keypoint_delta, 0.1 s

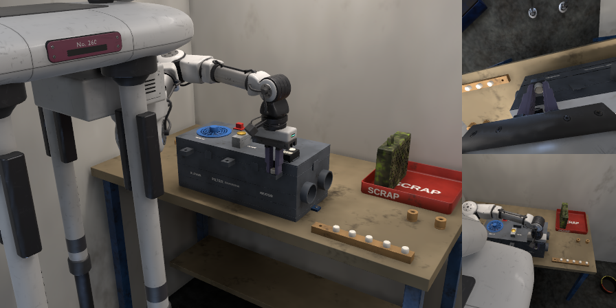R 105 525 1222, 0 100 0, -81 0 59, 16. Base. Camera 670, -1 37 93, 100 2 0

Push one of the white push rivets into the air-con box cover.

R500498500515500489485500511 B500500500
